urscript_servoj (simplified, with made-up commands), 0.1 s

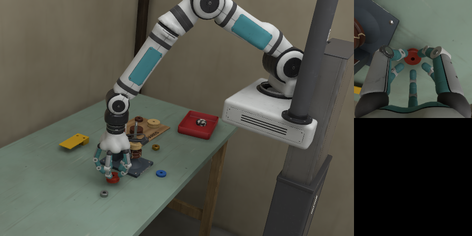R joints -45 54 96 0 30 -29, 448 391 50, 0 0 -100, 27 96 0, 45, tips 0 -32 147, 29 -10 147, 18 24 147, -18 25 146, -30 -9 147. Torso joints 788. Camera -269 1315 789, 43 -80 -41, -85 -52 12
servoj([-0.7866, 0.9391, 1.6714, 0.0054, 0.5237, -0.5105])
rq_move(182)
set_thumb([0.000, -0.032, 0.147])
set_index([0.029, -0.010, 0.147])
set_middle([0.018, 0.024, 0.147])
set_ring([-0.018, 0.025, 0.146])
set_little([-0.030, -0.009, 0.147])
set_torso([0.788])

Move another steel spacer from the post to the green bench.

servoj([-0.7824, 0.8237, 1.7213, 0.0048, 0.5908, -0.5144])
rq_move(173)
set_thumb([0.000, -0.034, 0.147])
set_index([0.031, -0.010, 0.147])
set_middle([0.020, 0.027, 0.147])
set_ring([-0.019, 0.027, 0.146])
set_little([-0.032, -0.010, 0.147])
